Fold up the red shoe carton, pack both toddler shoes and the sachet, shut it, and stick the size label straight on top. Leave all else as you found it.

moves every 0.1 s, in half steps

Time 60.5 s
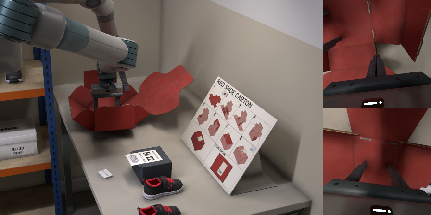C525 R446725702497599512404500473080e470620621 L465706746527596507474500597003e436579682

L406508470
L408526472
L414542472
L425554475
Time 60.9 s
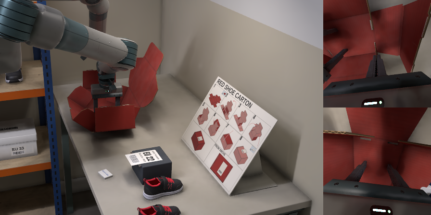C525 R446725702497599512404500473079e470621621 L450707742528596507475501597003e436577683

L443554480500502506500e493538512
hold
hold
hold
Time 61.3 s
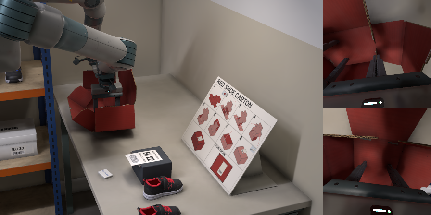C525 R446725702497599512404500473079e469620621 L443712741527596507475500597003e435581684

L498512496
hold
hold
hold
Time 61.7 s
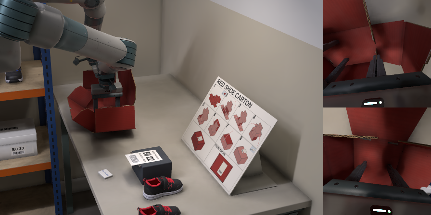C525 R446725702497599512404500473079e469620621 L442712740526596507475500597002e435581684

L496512496500500502500
R502512494 L492514495500500500500
R501484492500500500500
R499450486
